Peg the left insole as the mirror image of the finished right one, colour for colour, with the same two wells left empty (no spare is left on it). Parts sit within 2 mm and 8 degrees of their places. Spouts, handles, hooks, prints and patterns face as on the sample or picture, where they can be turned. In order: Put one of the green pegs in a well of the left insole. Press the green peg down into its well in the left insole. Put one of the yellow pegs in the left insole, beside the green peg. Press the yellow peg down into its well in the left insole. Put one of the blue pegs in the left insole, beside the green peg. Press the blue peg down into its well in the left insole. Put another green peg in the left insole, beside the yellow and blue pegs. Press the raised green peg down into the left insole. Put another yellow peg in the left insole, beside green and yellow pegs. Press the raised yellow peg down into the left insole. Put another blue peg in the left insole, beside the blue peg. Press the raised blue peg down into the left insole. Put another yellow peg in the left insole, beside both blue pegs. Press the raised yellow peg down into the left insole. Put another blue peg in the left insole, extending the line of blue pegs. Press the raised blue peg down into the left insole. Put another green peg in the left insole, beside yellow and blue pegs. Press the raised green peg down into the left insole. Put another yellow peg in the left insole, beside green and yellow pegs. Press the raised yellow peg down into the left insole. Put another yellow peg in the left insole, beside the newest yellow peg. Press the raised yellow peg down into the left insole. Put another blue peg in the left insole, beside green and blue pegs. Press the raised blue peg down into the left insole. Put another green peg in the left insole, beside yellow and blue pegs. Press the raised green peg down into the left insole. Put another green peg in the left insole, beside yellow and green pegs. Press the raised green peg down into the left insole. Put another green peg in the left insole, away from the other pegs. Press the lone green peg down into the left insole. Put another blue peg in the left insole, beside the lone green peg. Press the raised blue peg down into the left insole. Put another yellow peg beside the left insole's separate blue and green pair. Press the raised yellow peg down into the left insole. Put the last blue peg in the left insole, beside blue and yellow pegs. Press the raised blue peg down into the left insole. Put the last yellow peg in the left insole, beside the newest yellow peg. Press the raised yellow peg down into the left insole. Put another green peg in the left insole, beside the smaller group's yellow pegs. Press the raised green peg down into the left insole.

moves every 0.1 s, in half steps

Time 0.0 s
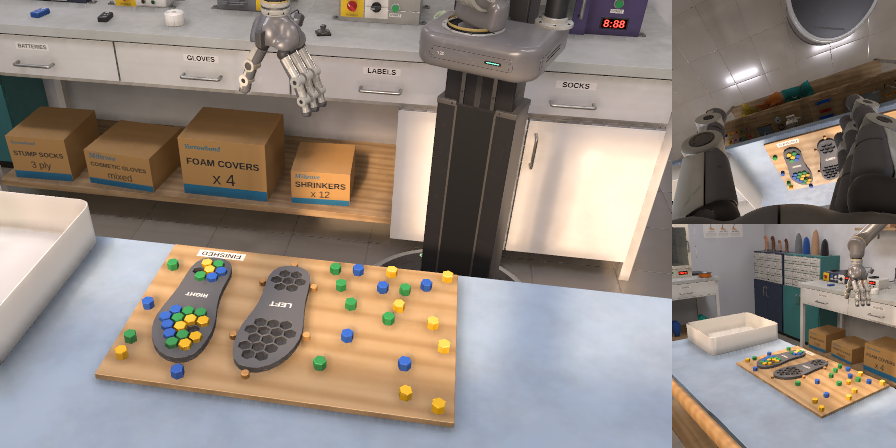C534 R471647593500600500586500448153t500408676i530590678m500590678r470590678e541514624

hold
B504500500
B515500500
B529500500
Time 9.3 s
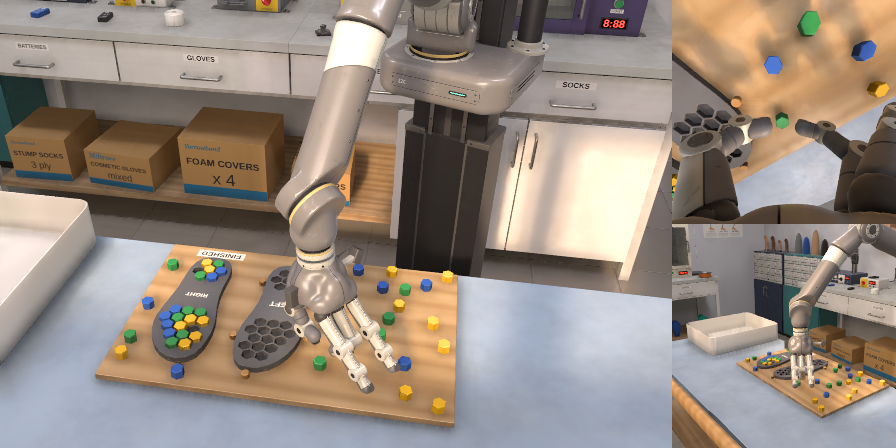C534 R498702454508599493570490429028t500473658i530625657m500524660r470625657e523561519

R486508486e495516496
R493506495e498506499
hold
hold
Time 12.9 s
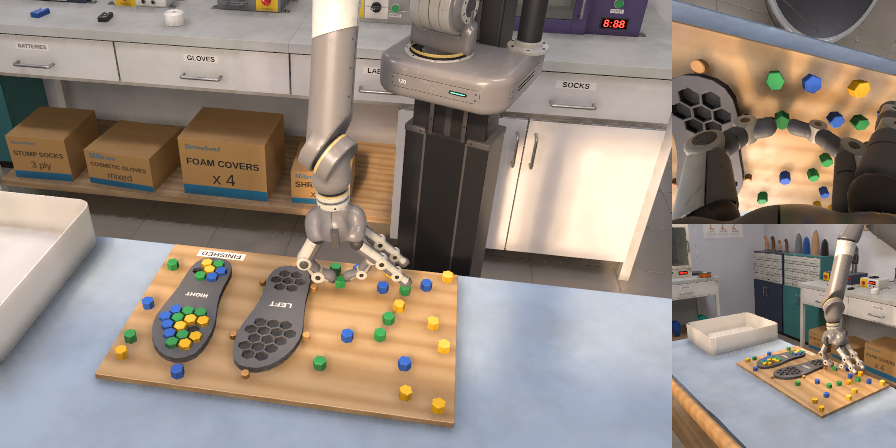C534 R506705505510600500600490499013t500479658i530621660m500514660r470621660e510543538

R492472488i500495504r500495504
R480476469500504500500i500497503r500497503
R467484451502506501500
R454492434501506503500i500498501r500498501
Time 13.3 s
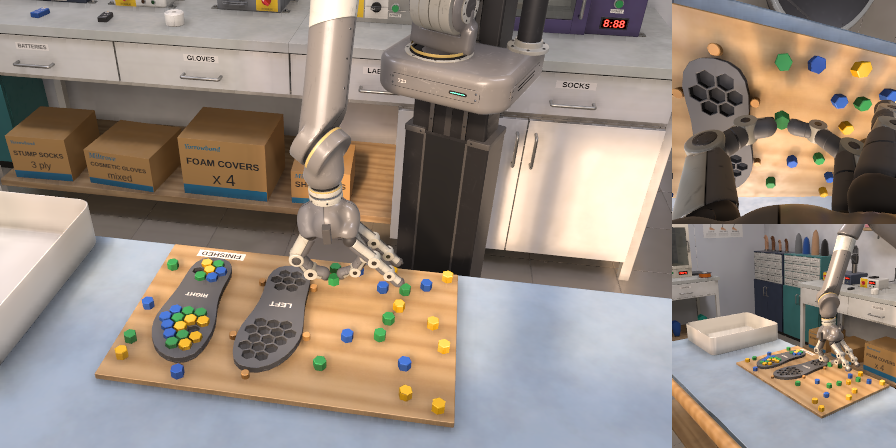C534 R502700499510600500599490496013t500479658i530618663m500514661r470618663e510542539

R448498423499504502500i500499500r500499500
R444500420499506502500
R443500419501506503500i500499501r500499501
R445500418500506504500e501546468
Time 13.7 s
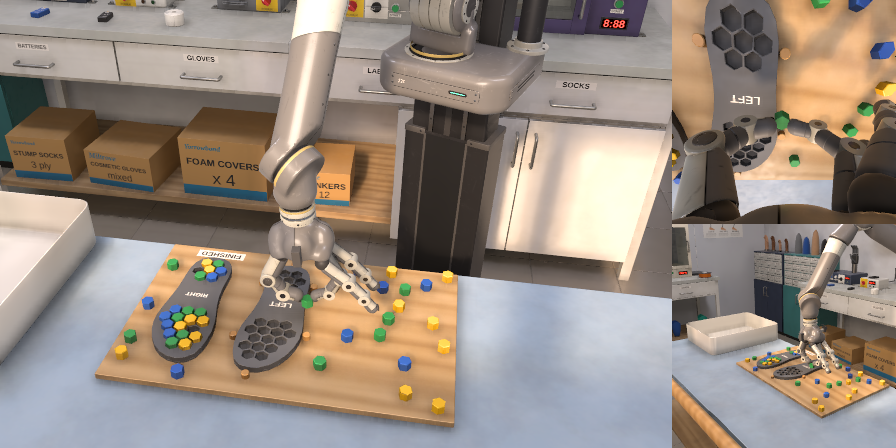C534 R489699481508600500599492492013t500479658i530617663m500514661r470617663e508551534

R444500420499506504500e501548468
R444500420499506504500
R446500422499506504500
R457502437499506504500
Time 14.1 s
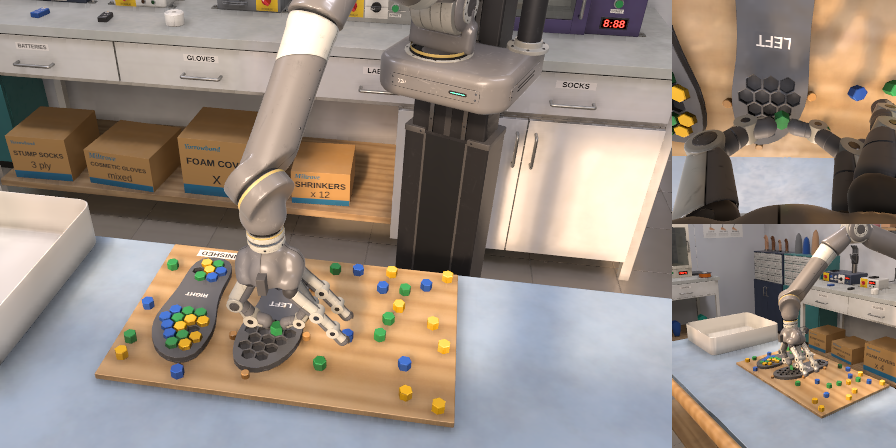C534 R477699463506600500599494487013t500479658i530615665m500514661r470615665e508563527

R470502455499506504500
R481502472
R487504482497502501500
R493506491
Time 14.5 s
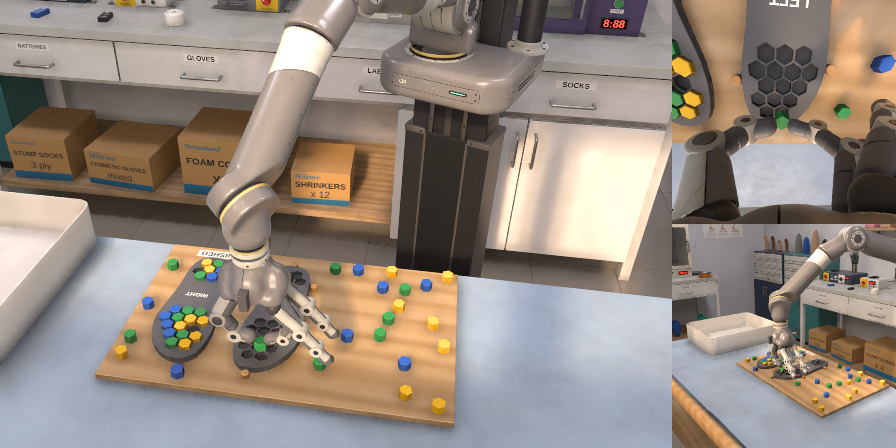C534 R472700456505600500599495484013t500479658i530615665m500514661r470615665e507570524

R497508497
R500506500
hold
hold
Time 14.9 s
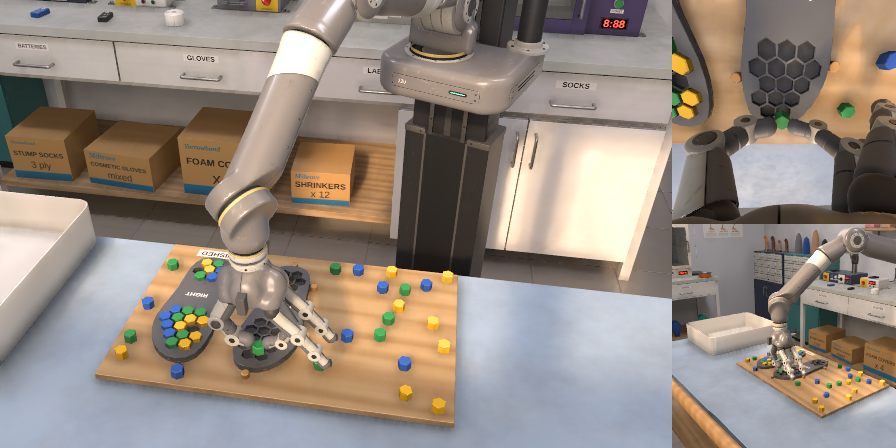C534 R471701455505600499599495484013t500479658i530615665m500514661r470615665e507571524

R504504501
R506508502
R504508500
R500506500
